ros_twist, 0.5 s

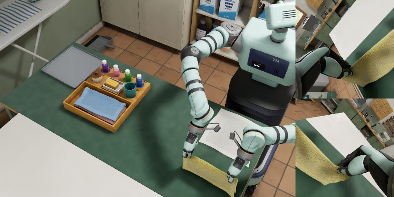R 711 -96 130, 0 0 -100, 100 -2 0, 0, tips 13 31 106, 19 42 106, 4 42 105. L 715 94 130, 0 0 -100, -100 3 0, 1, tips 13 -29 106, 18 -42 105, 5 -43 105. Base. Camera 1434 195 1333, -55 -38 -74, -55 84 -2

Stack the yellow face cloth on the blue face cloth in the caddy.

right_twist: {linear: {x: -0.095, y: -0.005, z: 0.078}, angular: {x: -0.01, y: 0.00, z: 0.07}}
right_gripper: {position: 0.000}
right_thumb: {thumb_x: 0.000, thumb_y: 0.000, thumb_z: 0.000}
right_index: {index_x: 0.000, index_y: 0.000, index_z: 0.000}
right_middle: {middle_x: 0.000, middle_y: 0.000, middle_z: 0.000}
left_twist: {linear: {x: -0.107, y: -0.005, z: 0.076}, angular: {x: 0.01, y: 0.00, z: 0.06}}
left_gripper: {position: 0.000}
left_thumb: {thumb_x: 0.000, thumb_y: 0.000, thumb_z: 0.000}
left_index: {index_x: 0.000, index_y: 0.000, index_z: 0.000}
left_middle: {middle_x: 0.000, middle_y: 0.000, middle_z: 0.000}
cmd_vel: {linear: {x: 0.000, y: 0.000}, angular: {z: 0.000}}
